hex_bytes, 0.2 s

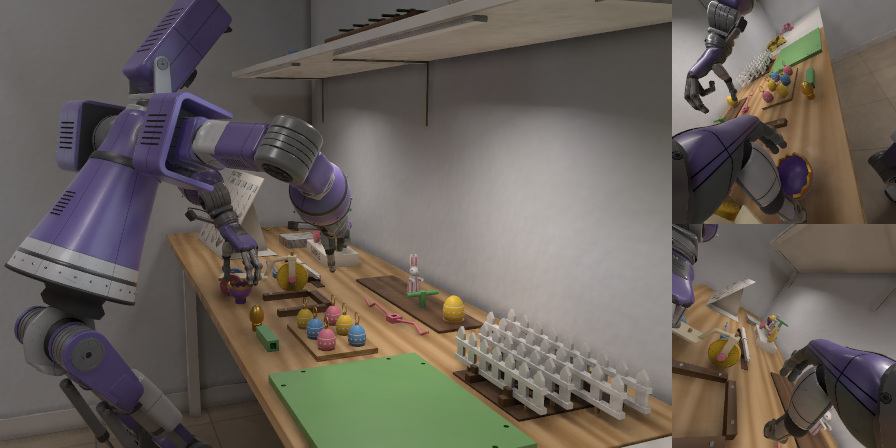R -5 338 1505, 6 91 42, 12 -42 90, 65, tips 15 7 124, 24 87 125, 6 87 125, -10 40 66. L -247 410 1581, 0 100 0, -77 0 63, 81, tips 15 1 124, 24 -96 126, 6 -95 126, -10 -40 66. Base. Camera 476, 0 17 99, 100 0 0

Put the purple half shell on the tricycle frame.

8008008008008008005398008008008008008008008008008008008007FF7FF8A1800800800266800800800800800800800800800800800800800800800
